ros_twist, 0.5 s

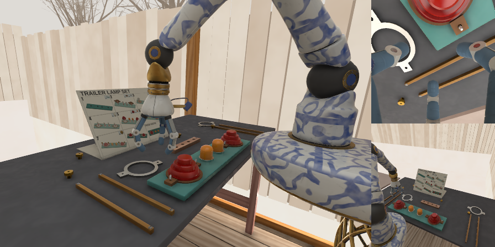R 447 253 120, 1 1 -100, -43 90 1, 69, tips 0 -43 147, 37 21 147, -36 21 147. Base. Camera 86 665 319, 53 -82 -23, -83 -55 3

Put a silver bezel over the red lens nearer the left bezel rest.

twist: {linear: {x: 0.059, y: -0.021, z: -0.007}, angular: {x: 0.00, y: 0.00, z: -0.07}}
gripper: {position: 0.085}
thumb: {thumb_x: 0.000, thumb_y: -0.017, thumb_z: 0.000}
index: {index_x: 0.014, index_y: 0.009, index_z: 0.000}
middle: {middle_x: -0.015, middle_y: 0.009, middle_z: 0.000}
cmd_vel: {linear: {x: 0.000, y: 0.000}, angular: {z: 0.000}}
